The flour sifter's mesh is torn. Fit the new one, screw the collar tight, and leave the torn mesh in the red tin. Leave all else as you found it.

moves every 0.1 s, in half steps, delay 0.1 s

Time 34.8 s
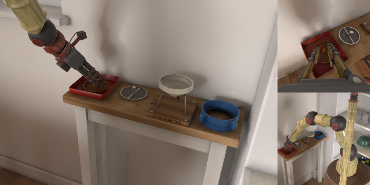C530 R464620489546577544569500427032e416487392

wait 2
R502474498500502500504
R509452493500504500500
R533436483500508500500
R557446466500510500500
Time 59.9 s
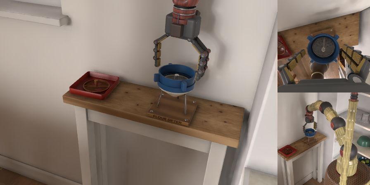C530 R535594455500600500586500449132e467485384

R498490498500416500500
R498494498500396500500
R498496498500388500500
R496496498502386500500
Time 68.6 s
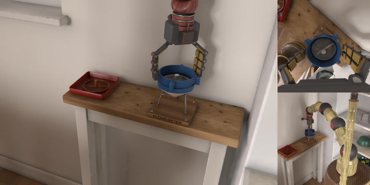C530 R534599455499600501595500530132e467487385

R486426481505502493500
R473424472513500487500
R462440463520500482500
R454462456524500478500
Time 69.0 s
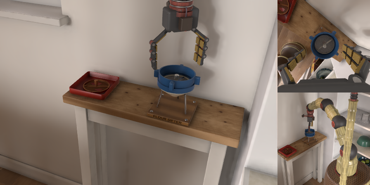C530 R532587453505600505596494528132e462473379

R453476452524500476500
R453478452524500476500
R453480452524500476500
R455478454524500476500
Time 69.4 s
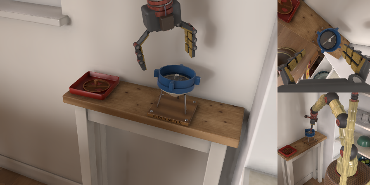C530 R523581443521595522593473526132e449455366

R456478458524500478500
R460480462520500480500
R469484469517500484500
R480488480511500491500
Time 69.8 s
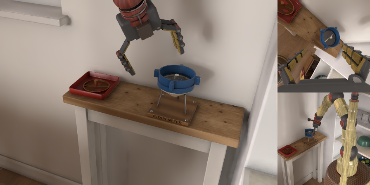C530 R515578435536585537587455519132e438445355

R491494491
Re507494507
Re509494509
R498496496500500500500
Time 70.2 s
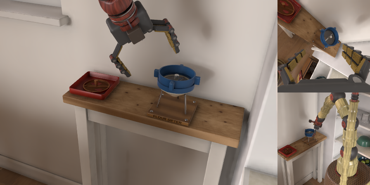C530 R512577433540582541585450517132e436444352

hold
R498494496
hold
hold
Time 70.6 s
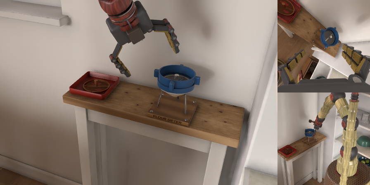C530 R512577432540582541585450517132e435444352

hold
hold
hold
hold
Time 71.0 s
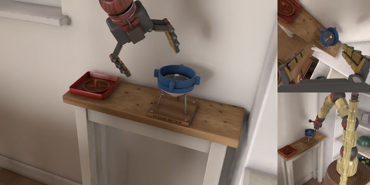C530 R512577433540582541585450517132e435444352

hold
hold
hold
hold
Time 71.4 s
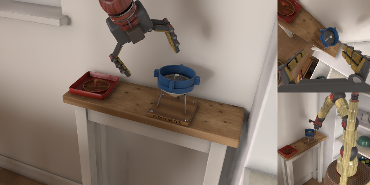C530 R512577433540582541585450517132e435444352

done
